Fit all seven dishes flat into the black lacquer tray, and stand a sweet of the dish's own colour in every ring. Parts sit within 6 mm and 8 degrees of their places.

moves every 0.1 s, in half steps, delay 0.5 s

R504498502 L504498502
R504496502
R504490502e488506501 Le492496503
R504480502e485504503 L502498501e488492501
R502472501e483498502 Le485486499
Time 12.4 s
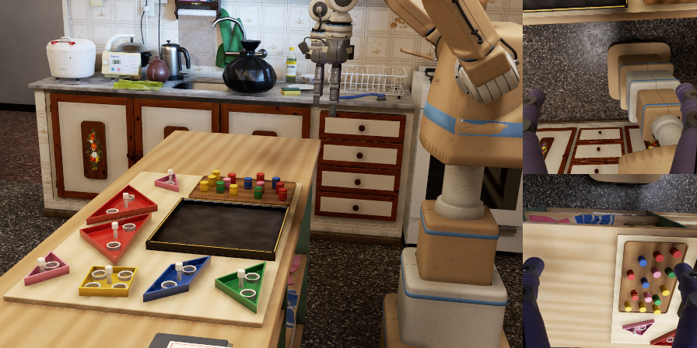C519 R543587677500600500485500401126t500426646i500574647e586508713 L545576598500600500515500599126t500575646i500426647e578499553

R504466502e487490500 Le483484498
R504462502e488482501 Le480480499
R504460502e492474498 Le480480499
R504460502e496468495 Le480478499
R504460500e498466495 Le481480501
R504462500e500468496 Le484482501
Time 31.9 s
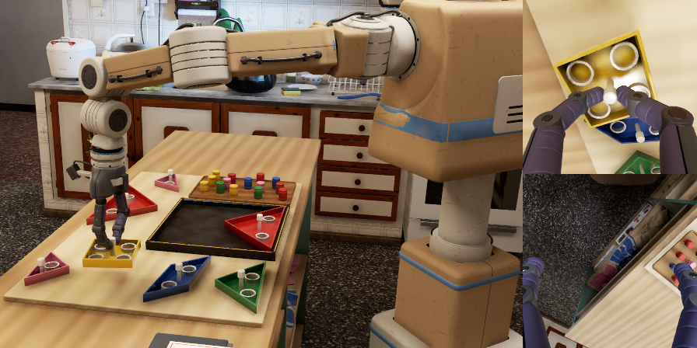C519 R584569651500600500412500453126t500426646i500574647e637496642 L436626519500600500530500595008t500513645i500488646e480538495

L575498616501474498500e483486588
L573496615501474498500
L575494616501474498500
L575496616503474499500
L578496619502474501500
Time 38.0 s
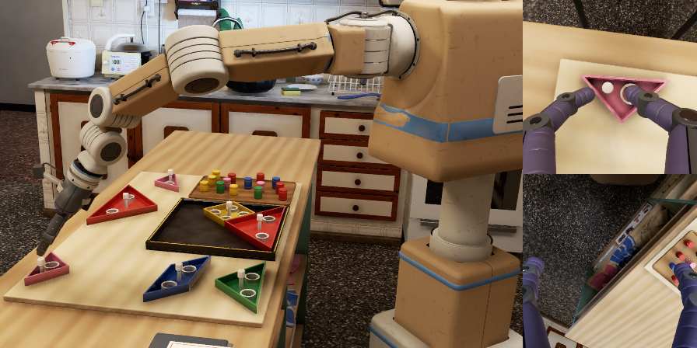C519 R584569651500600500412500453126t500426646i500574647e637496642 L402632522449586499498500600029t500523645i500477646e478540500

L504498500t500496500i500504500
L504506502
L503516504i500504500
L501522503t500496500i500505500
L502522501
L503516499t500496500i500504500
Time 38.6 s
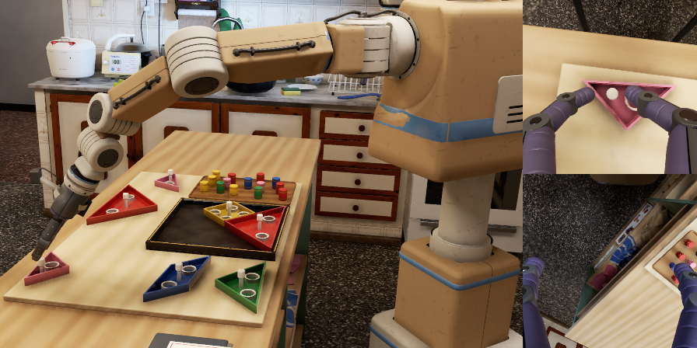C519 R584569651500600500412500453126t500426646i500574647e637496642 L401634521448586499499500600029t500523645i500477646e478540501

L504508500t500496500i500505500e500516509
Le500510504
Lt500496501i500499500
Lt500497499i500506498
Lt500488494i500519491
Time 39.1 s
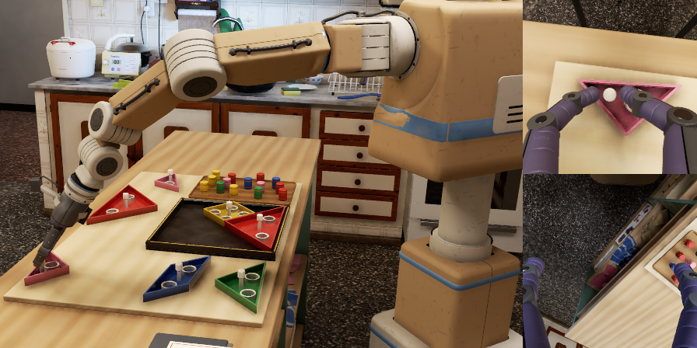C519 R584569651500600500412500453126t500426646i500574647e637496642 L401639522448586499499500600017t500517645i500483646e477542505

L504494497t500481490i500531483
L504490497t500479489i500532481
L503476499t500479489i500532482
L504462500
L504442500
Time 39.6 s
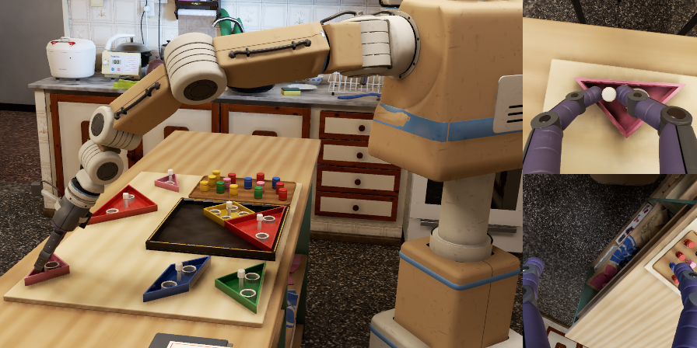C519 R584569651500600500412500453126t500426646i500574647e637496642 L401640522448586499499500600011t500513646i500485647e477544505

L508432502
L524440515
L544458532
L570478557500502500500
L593490577
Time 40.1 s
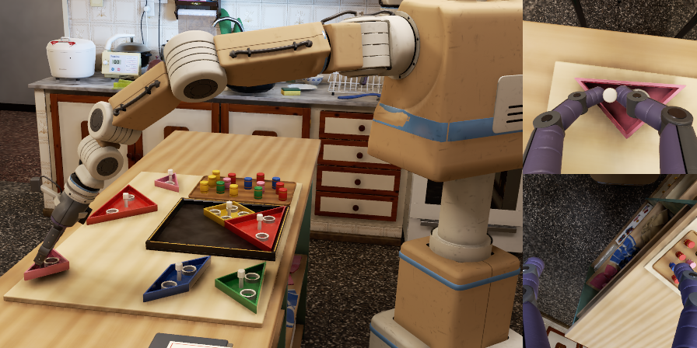C519 R584569651500600500412500453126t500426646i500574647e637496642 L401637522448586499499500600007t500512645i500489646e478542503

L608496588500504500500
L613498590
L615498591
L616498594501502498500
L614500593501504498500e473500594
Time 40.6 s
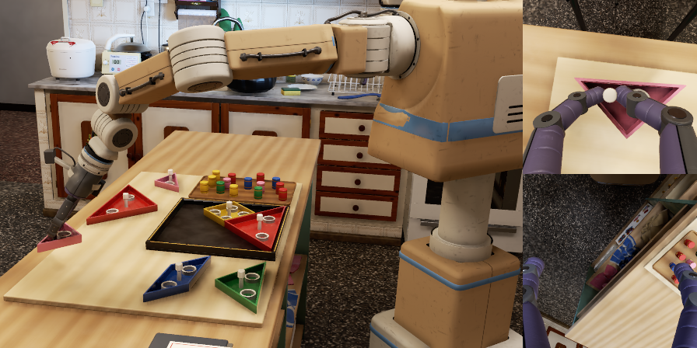C519 R584569651500600500412500453126t500426646i500574647e637496642 L409626528448586499499500600007t500512645i500489646e480538495

L617500595e475496622
L614498593500502500500e487492647
L615498591499502497500e499480662
L606498582499502497500e517468662
L588500566498502499500e530468646
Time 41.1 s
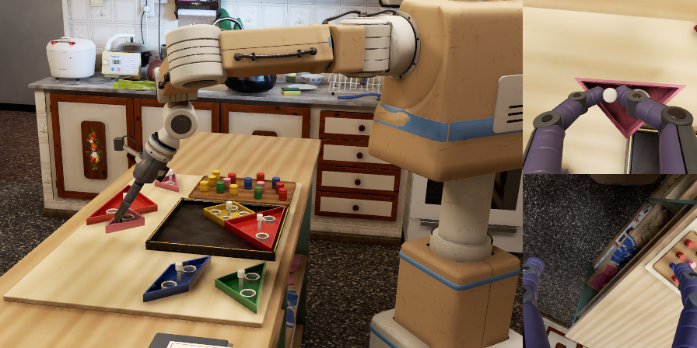C519 R584569651500600500412500453126t500426646i500574647e637496642 L436625551448585501502500600007t500512645i500489646e477539503

L558510544e529486601
L535524525e521510556
L516530508
L506526501
L504516497
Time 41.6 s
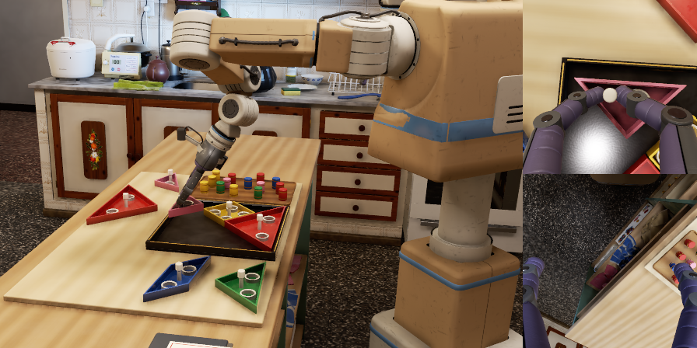C519 R584569652500600500412500453126t500426646i500574647e637496642 L464626575448585503505499600007t500512645i500489646e476535539

hold
hold
hold
L501498498503500499500
L501504498504498497500i500530483
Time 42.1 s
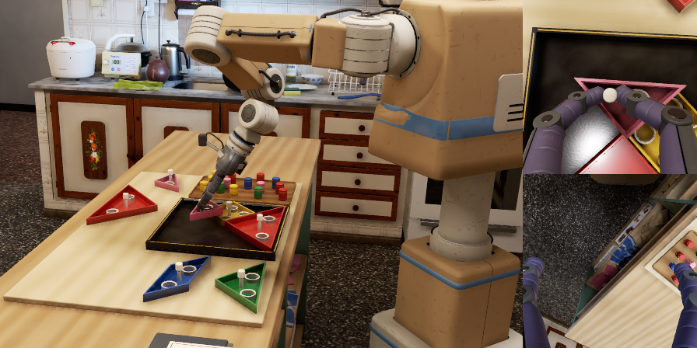C519 R584569651500600500412500453126t500426646i500574647e637496642 L472632581448586503505500600007t500512645i500489646e480536553

L502512496
L504518497
L504520497
L503518499
L503512499
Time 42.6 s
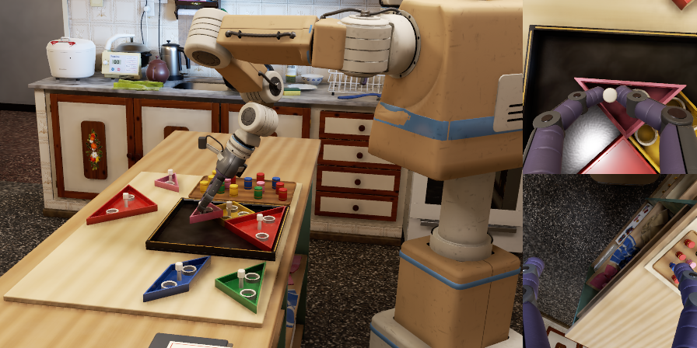C519 R584569651500600500412500453126t500426646i500574647e637496642 L472633581449586503505499600007t500512645i500489646e480537553

L503506499
hold
hold
hold
Lt500489495i500516493
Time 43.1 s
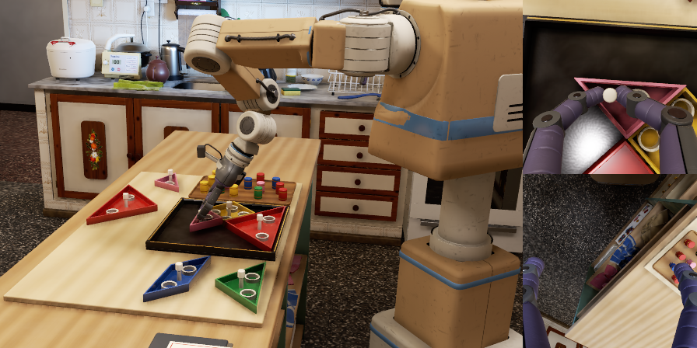C519 R584569651500600500412500453126t500426646i500574647e637496642 L472638581449586504505499600007t500512645i500489646e480540553

Lt500499500i500501500
Lt500502500i500498500
L503494499t500504500i500496500
L503488499t500509500i500492500
L503482499t500509500i500491500
L504476497t500506500i500493500
L504468497i500497500
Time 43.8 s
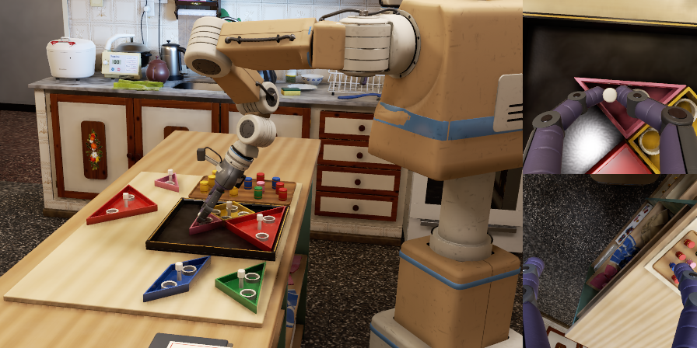C519 R584569651500600500412500453126t500426646i500574647e637496642 L471639581449586504505499600009t500513645i500488646e480541553

L503460499
L503454499
L503464499
L503478499
hold
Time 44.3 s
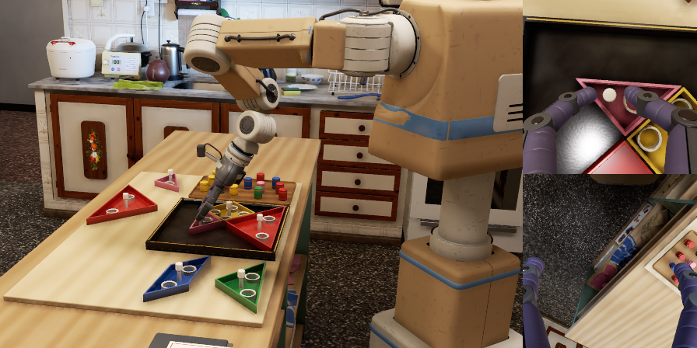C519 R584569651500600500412500453126t500426646i500574647e637496642 L471636581449586504505498600028t500523646i500478646e480539552

hold
hold
hold
hold
B503498500
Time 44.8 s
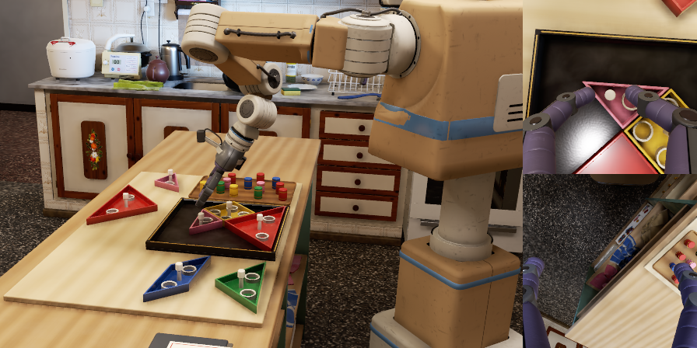C519 R584569651500600500412500453126t500426646i500574647e637496642 L471628581449586504505498600029t500523646i500478646e479534550

B509494500
B517488499
B523484499
B529480499
B534476499
B538473499
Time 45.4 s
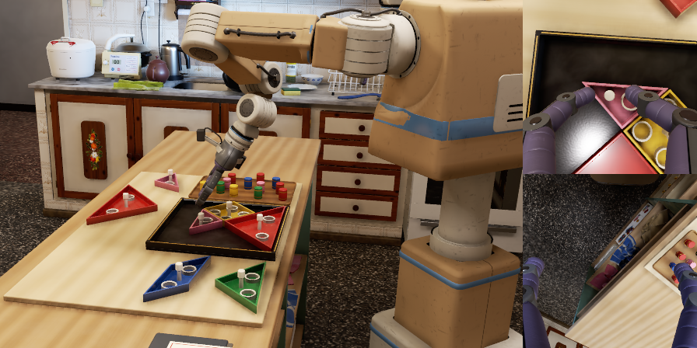C519 R584569652500600500412500453126t500426646i500574647e637496642 L471628582449586504505498600029t500523646i500478646e479534551

L504496497 B541472499
B543471499
B543470499
B543470498
B540472498
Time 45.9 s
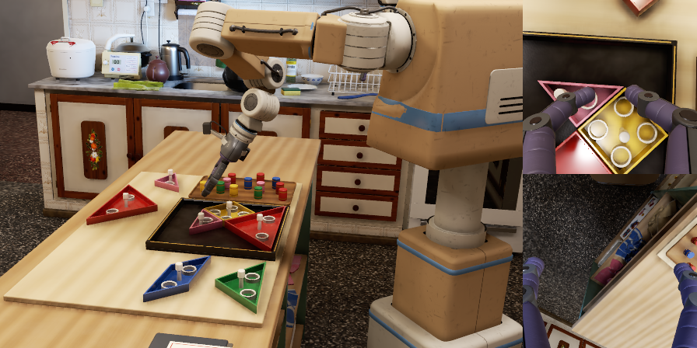C519 R587569670500600500412500453126t500426646i500574647e639496658 L474628600449586504505499600029t500523646i500478646e481534567

B537474499
B533477499
B528481499
B522485499
B515490500
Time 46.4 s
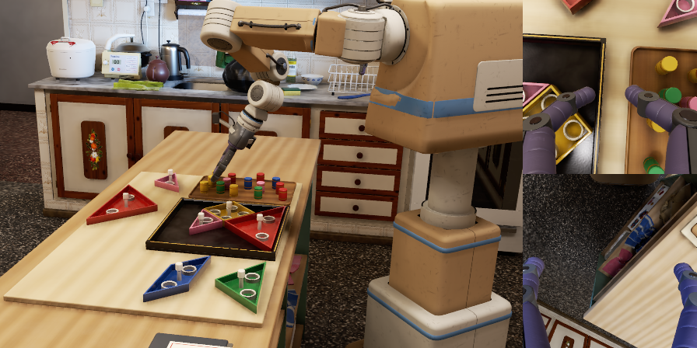C519 R590569696500600500411500454126t500426646i500574647e643496683 L477628626449586504506499600029t500523646i500478646e484534593

B508495500
hold
hold
hold
hold
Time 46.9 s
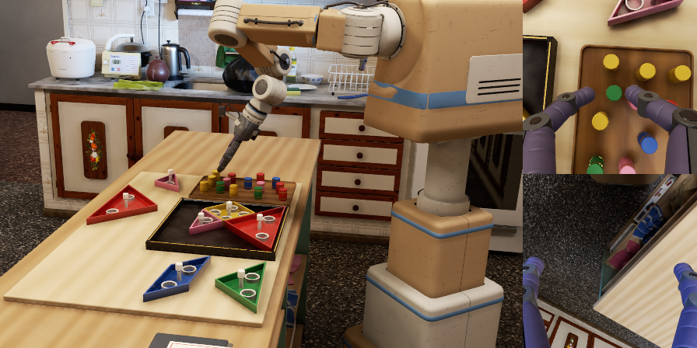C519 R593569714500600500411500454126t500426646i500574647e646496702 L479628645449586504506499600029t500523646i500478646e486534612

hold
hold
hold
hold
L503496490
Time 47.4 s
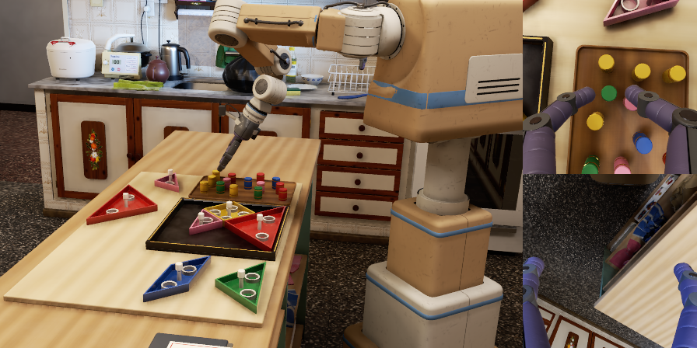C519 R593569714500600500411500454126t500426646i500574647e646496705 L479628645449586504506498600029t500523646i500478646e486534615

L500496478499498497500
L496496446499496493500
L492496415500496491500
L489496386500494487500
L487496369499492484500
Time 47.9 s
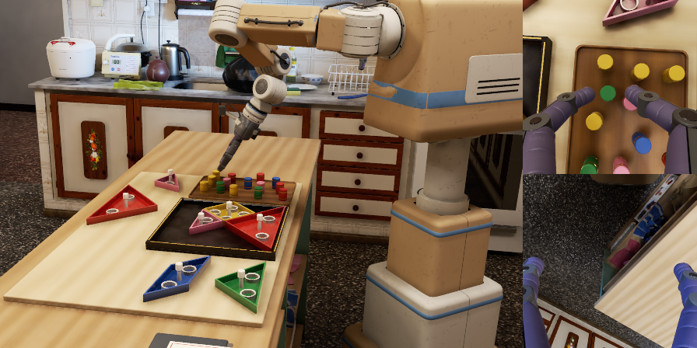C519 R593569715500600500411500454126t500426646i500574647e646496705 L479628646449586504506498600029t500523646i500478646e486534615

L488496363499492484500
L490498359499492484500
L490498364499492484500e569528311
L487496360499492484500e591514333
L483494356499492484500e603504358
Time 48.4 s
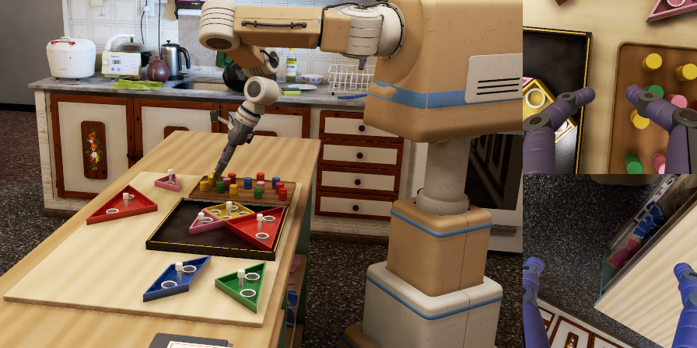C519 R593569715500600500411500454126t500426646i500574647e646496705 L477628626457590502502498600029t500523646i500478646e482534596

L483494356499494484500e604502387
L485496359499494484500e593502416
L486498358499492484500e578498441
L487498360499492484500e555490463
L487498360499492484500e537486476
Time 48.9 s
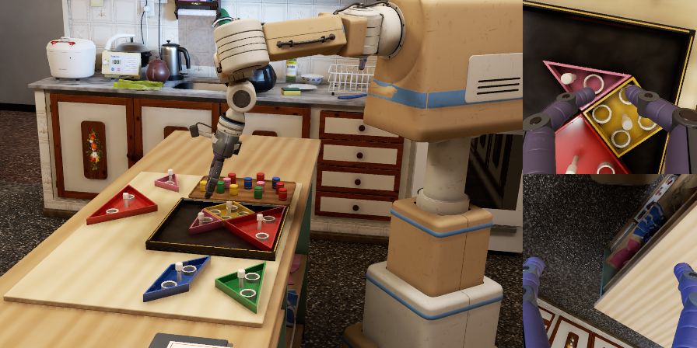C519 R593569715500600500411500454126t500426646i500574647e646496705 L474628591471596500495499600029t500523646i500478646e495539546

L488498358501494485500e523484487
L488496363501494485500e499476502
L489496375501494485500e475468514
L489500391499494488500
L491510426499496493500
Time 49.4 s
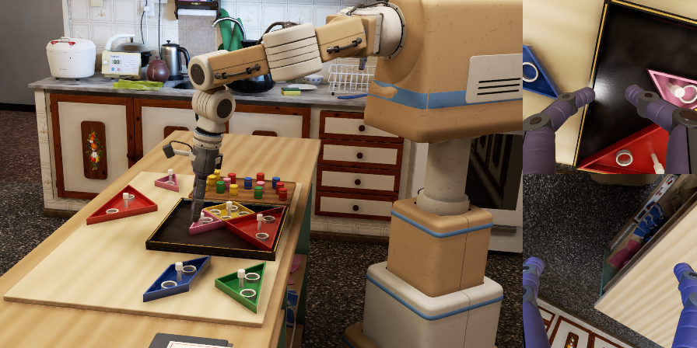C519 R593569715500600500411500454126t500426646i500574647e646496705 L470628555486599499488499599029t500523646i500478646e517539525

L496520455
L500526482498498499500
L503522495
L504514500
hold
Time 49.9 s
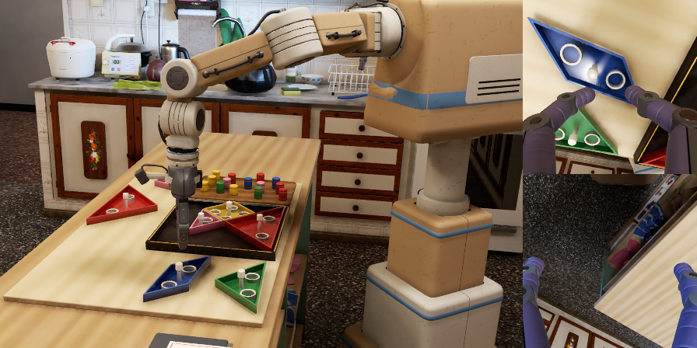C519 R593569715500600500411500454126t500426646i500574647e646496705 L467628523499600501482499598029t500523646i500478646e517533526

hold
hold
L503496499
L503498499t500496500i500504500
L502506501
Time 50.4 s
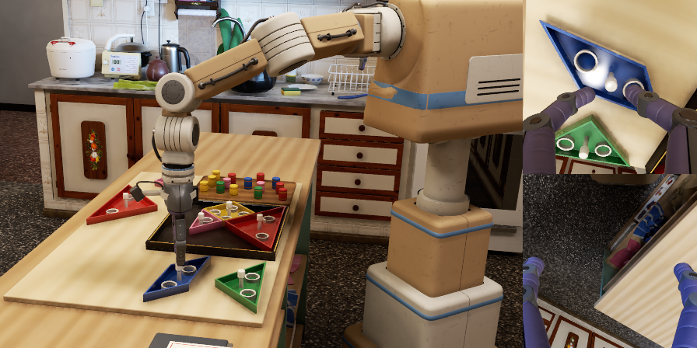C519 R593569715500600500411500454126t500426646i500574647e646496705 L467634520500600500481500598029t500523646i500478646e513536528

L502516501i500504500
L502520501t500496500i500504500
L502518501500502500500i500504500
L502512501t500496500i500504500
L504506500500500500500t500496500i500504500
L504502500i500504500
Lt500496500i500504500
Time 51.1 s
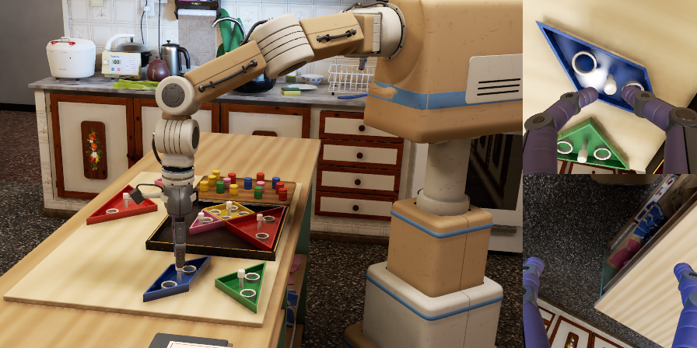C519 R593569715500600500411500454126t500426646i500574647e646496705 L466636520500600500481500598022t500520645i500481646e512537528

Lt500498499i500505498
L503496499t500489495i500517492
L503494499t500481490i500528484
L503490499t500478489i500531482
L503478499
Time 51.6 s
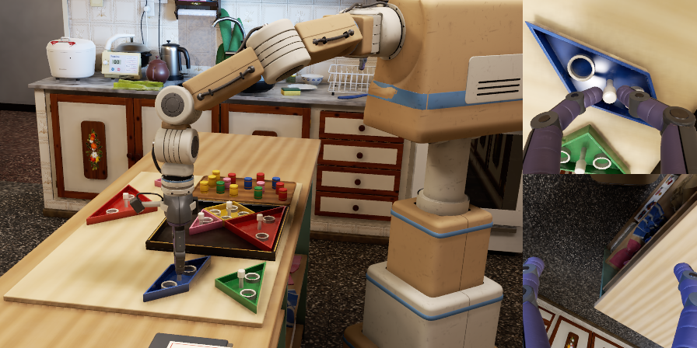C519 R593569715500600500411500454126t500426646i500574647e646496705 L466640520500600500482500598012t500514646i500486646e511539529

L504464500
L504446502
L504434505e511470492
L500440522e506478497
L497458546500498500500e499486502
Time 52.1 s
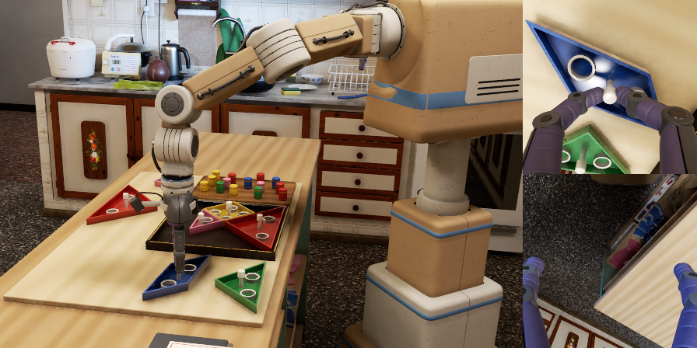C519 R593569715500600500411500454126t500426646i500574647e646496705 L466639520500600500482500598007t500512645i500488645e511539529

L491478583500496500500e481488515
L487490613501494498500e468494522
L485496632503492499500
L484496638502492501500
L484496638500492500500
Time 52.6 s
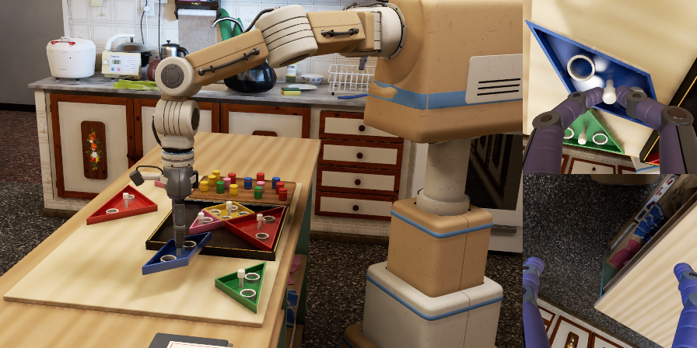C519 R593569715500600500411500454126t500426646i500574647e646496705 L466626523500600500482500598007t500512645i500488645e514532527

L486496635500494500500
L488498622503494499500
L491500604503494499500
L494510567
L499522538
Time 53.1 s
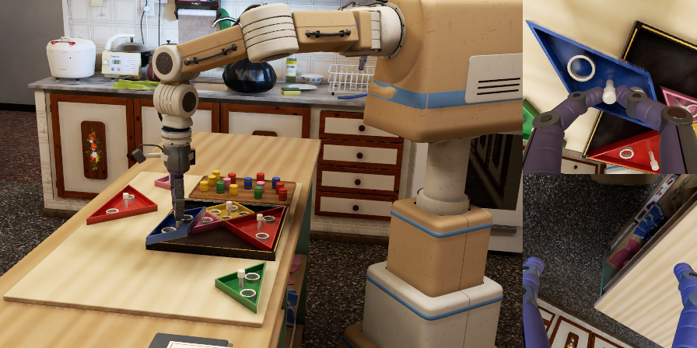C519 R593569715500600500411500454126t500426646i500574647e646496705 L462625553500600500476500597007t500512645i500488645e507531532

L502526510
L502524501
L504514497
hold
hold
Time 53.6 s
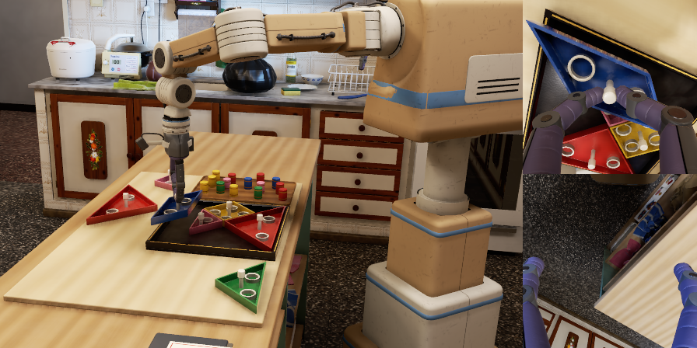C519 R593569715500600500411500454126t500426646i500574647e646496705 L458627579501600500472500596007t500512645i500488645e495534546

L503494499
hold
hold
L502496501
hold
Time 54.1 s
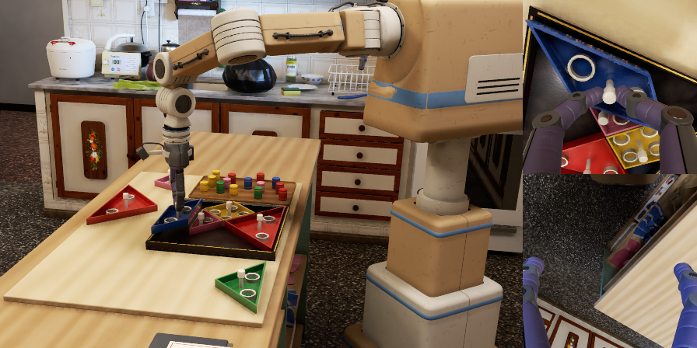C519 R593569715500600500411500454126t500426646i500574647e646496705 L458632580501600500472500596007t500512645i500488645e493535549

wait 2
L503500499497498501500
L504504497496496500500
L503512499
L503518499
L503520499
L504518497
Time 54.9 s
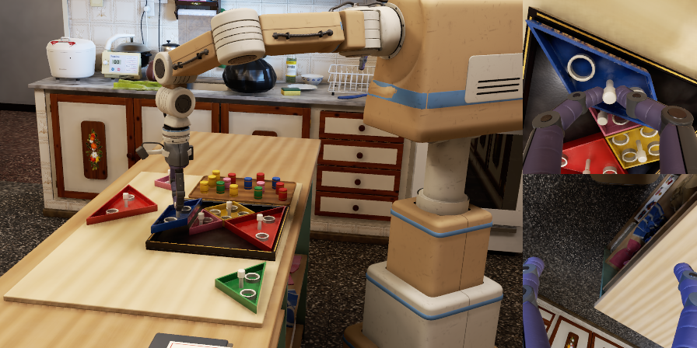C519 R593569715500600500411500454126t500426646i500574647e646496705 L458632580501600500472500596007t500512645i500488645e493535549

L503512499
L503506499
hold
hold
Lt500484492i500524488
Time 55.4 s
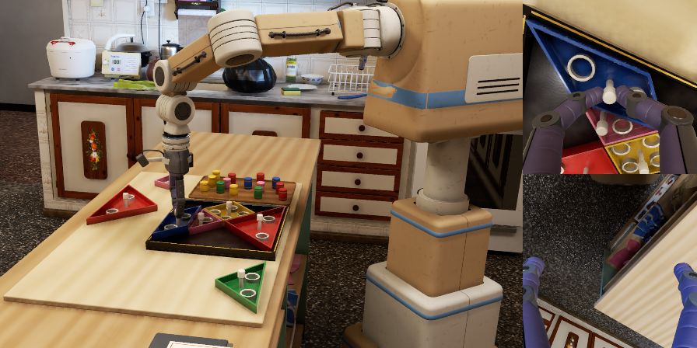C519 R593569715500600500411500454126t500426646i500574647e646496705 L458637580501600499470502595007t500512645i500488645e491536551

Lt500495498i500509497
Lt500501500i500499500
L503494499t500503500i500497500
L503490499t500505500i500495500
L503484499t500509500i500491500
L503476499t500508501
L502470501t500505501
L497468505499504502500
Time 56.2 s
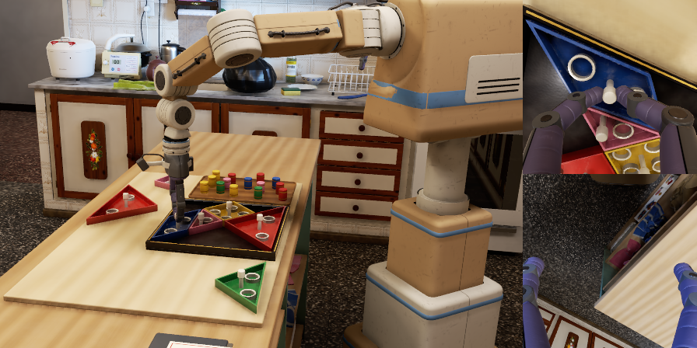C519 R593569715500600500411500454126t500426646i500574647e646496705 L458639580501600499470502595009t500513645i500487646e491536552

L488472514498510504500
L465482538498526508500
L442492560499540515500
L422498581499554520500
L409498593501562523500
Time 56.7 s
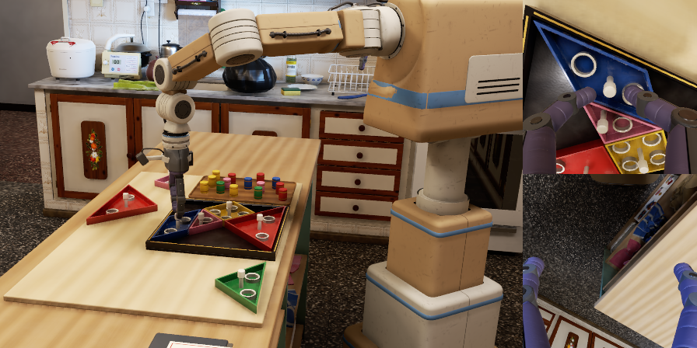C519 R593569715500600500411500454126t500426646i500574647e646496705 L458635580501600499470501595028t500523646i500478646e492535551

L403496596505566525500
L408496590507564526500
L423500575507554522500
L441504557507540517500
L466508532505524512500
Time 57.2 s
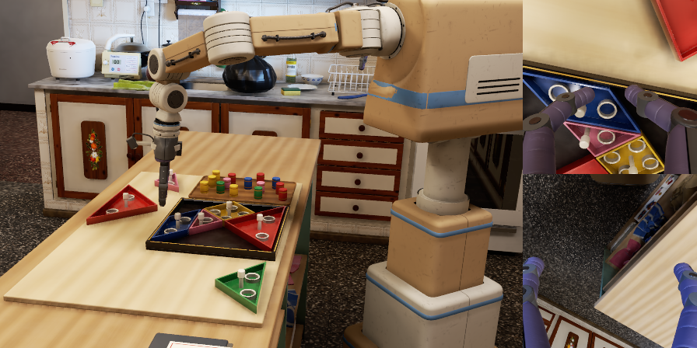C519 R593569715500600500411500454126t500426646i500574647e646496705 L446631591491600499496501600030t500523646i500477646e487537559

L486510513503512506500
L499506502
hold
hold
hold
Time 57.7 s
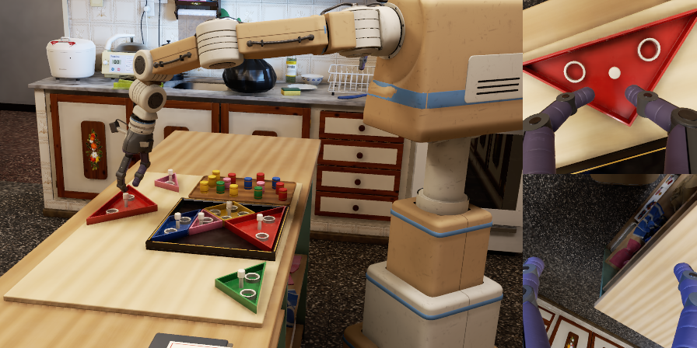C519 R593569715500600500411500454126t500426646i500574647e646496705 L424632613477596512545500590030t500523646i500477646e483542577

hold
hold
hold
hold
L505506498t500495500i500504501
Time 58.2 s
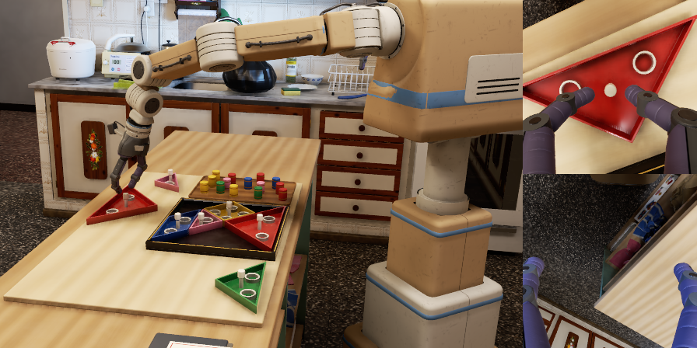C519 R593569715500600500411500454126t500426646i500574647e646496705 L421634615475596515549500587030t500523646i500477646e482544579

L505514498
L505520498t500495500i500504500
L504518500t500495500i500506500
L504512500t500495500i500506500
L503506499t500495500i500505500
Lt500495500i500506500
Lt500499500i500506500
L505496498t500495498i500508497
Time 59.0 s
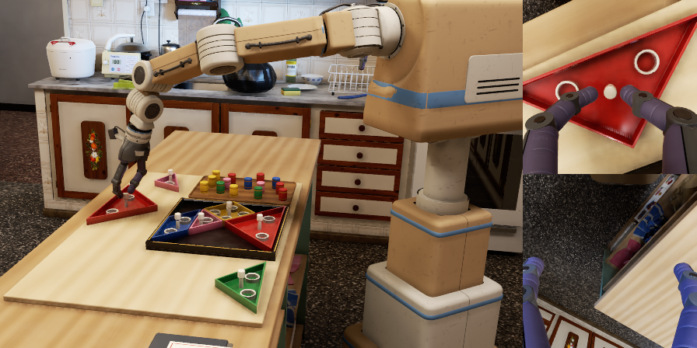C519 R593569715500600500411500454126t500426646i500574647e646496705 L422638615475596515549500587021t500518646i500481647e483545580

Lt500486493i500520490
Lt500478488i500530482
L504490500t500477487i500532480
L505478498t500477488i500532481
L504462497500498500500
L504444497
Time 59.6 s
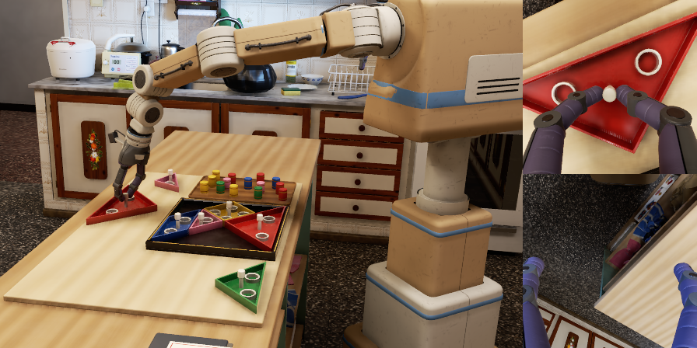C519 R593569715500600500411500454126t500426646i500574647e646496705 L421640615475596515549500587010t500514647i500487648e483546581

L508430497500498500500
L520438488500490500500
L533456475500476500500
L557474455500458500500
L578488437500444500500
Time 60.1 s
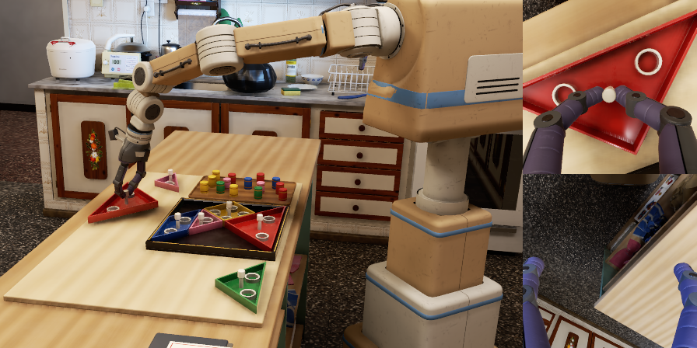C519 R593569715500600500411500454126t500426646i500574647e646496705 L422637615475596514549500587007t500512645i500488646e483545579

L592496426500434500500
L597496422501426498500
L600496421501424498500e524492449
Re491504495 L599498418501424498500e523498456
L599498418499426497500e523498460
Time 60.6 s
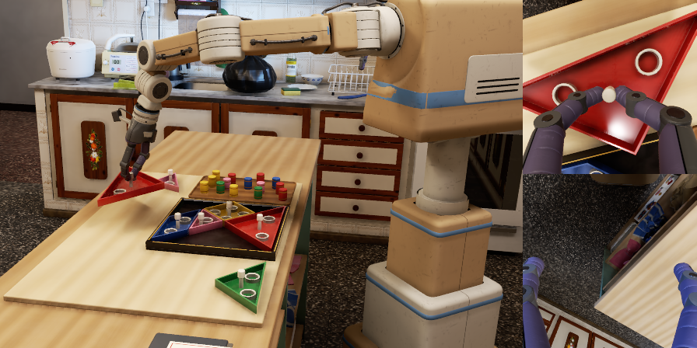C519 R593569715500600500411500454126t500426646i500574647e646496705 L428625610472596510533500594007t500512645i500488646e484538568

L598496420499426497500e519490472
L599498418499424497500e519476476
L595498421498426499500e517462480
L585498427498434499500e515458485
L568500443499446497500e512468490
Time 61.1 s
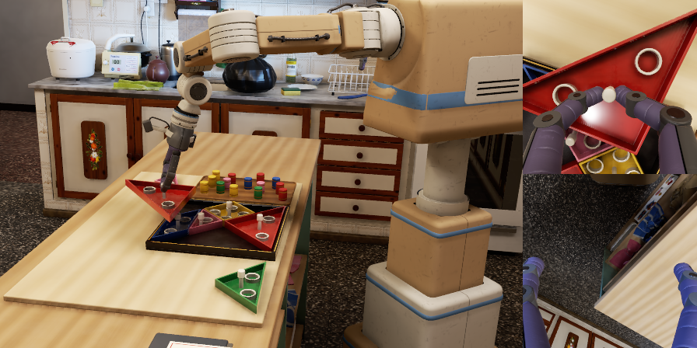C519 R593569715500600500411500454126t500426646i500574647e646496705 L451625590471595492472499596007t500512645i500488646e492535551

L546512463501464498500e504482497
L526524480501480498500
L512528490
L505524496
L503512499
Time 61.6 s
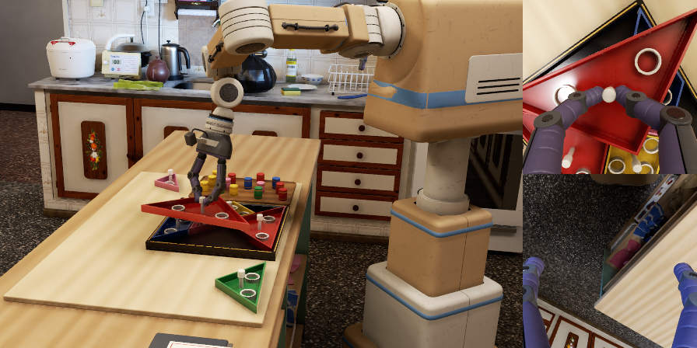C519 R593569715500600500411500454126t500426646i500574647e646496705 L475625569481595477421499561007t500512645i500488646e497528543

hold
hold
hold
L503496499
hold
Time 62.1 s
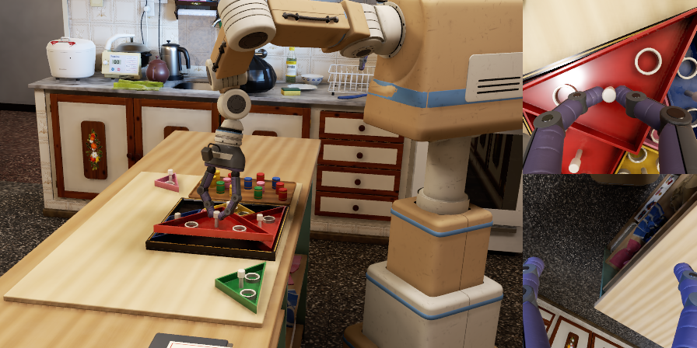C519 R593569715500600500411500454126t500426646i500574647e646496705 L481631564487596474411500546007t500512645i500488646e497527544

L502498501
hold
hold
hold
L501496498496504500500
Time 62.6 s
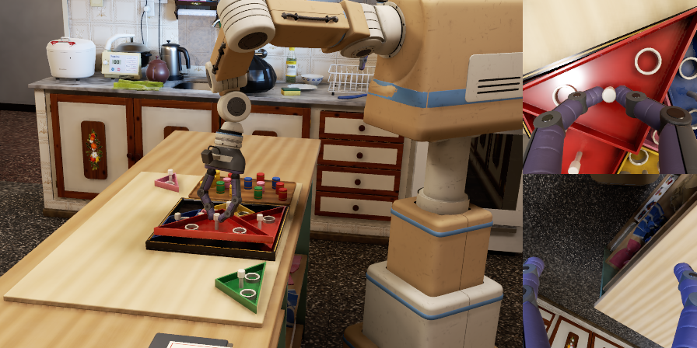C519 R593569715500600500411500454126t500426646i500574647e646496705 L481632564487596474411500546007t500512645i500488646e497527544

L501496498494508499500
L500498500494506499500
L501500498496504500500i500533480
L501510498
L503520499
